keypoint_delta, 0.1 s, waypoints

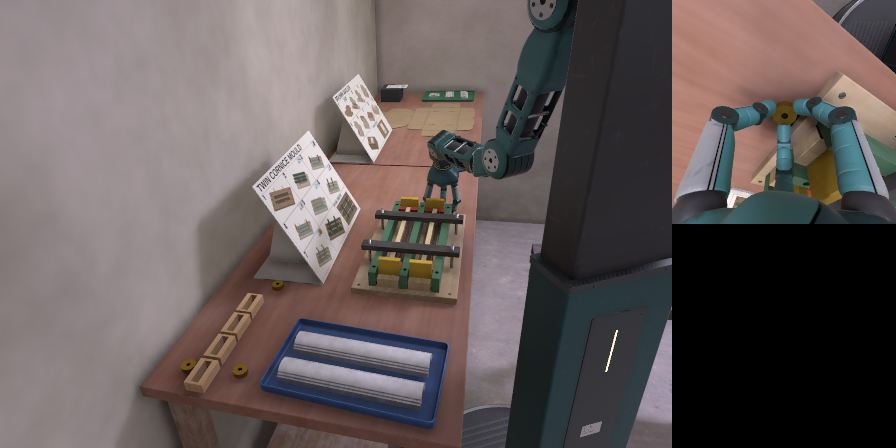R 276 682 1320, 0 100 0, -27 0 -96, 24, tips 0 -19 152, 18 11 152, -18 10 152. Base. Camera 701, -4 47 88, 100 8 0

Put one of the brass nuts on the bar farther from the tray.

R500500500495499485504500516t500523486i470483479m530483478
